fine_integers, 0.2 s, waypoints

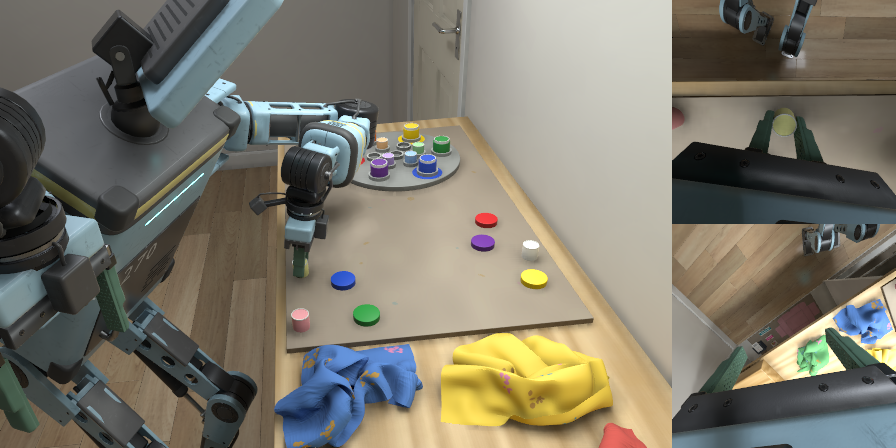R 342 -403 1125, 0 0 -100, 0 100 0, 110. L 311 150 835, -14 -2 -99, -18 98 1, 29. Base. Camera 700 -668 1484, -30 79 -53, 95 32 -6
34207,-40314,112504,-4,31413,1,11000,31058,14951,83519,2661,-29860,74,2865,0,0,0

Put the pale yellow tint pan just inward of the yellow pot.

34211,-40320,112477,-8,31413,1,11000,31070,15095,84919,2921,-29836,92,22,-6,9,0
